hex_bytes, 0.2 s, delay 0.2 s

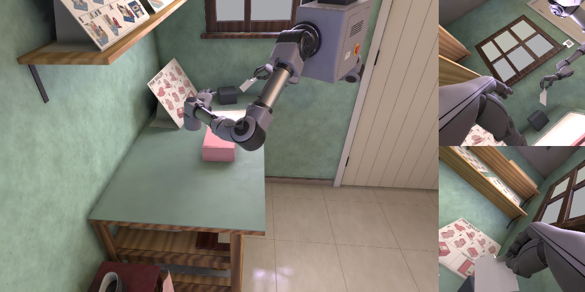R 193 666 1634, -86 47 18, -46 -88 10, 0, tips 15 45 122, 21 54 125, 5 52 124, -11 51 121, -29 51 110. L -61 631 1225, 20 61 76, -16 79 -59, 96, tips 15 12 123, 26 -105 124, 5 -106 126, -16 -107 122, -40 -102 103. Base. Camera 1653, -2 58 81, 100 4 0

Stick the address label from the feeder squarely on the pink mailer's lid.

8028427DC800800800FFF8008008008008008008008008008008008008008008008007C37D2800800800000800800800800800800800800800800800800800800800800800800
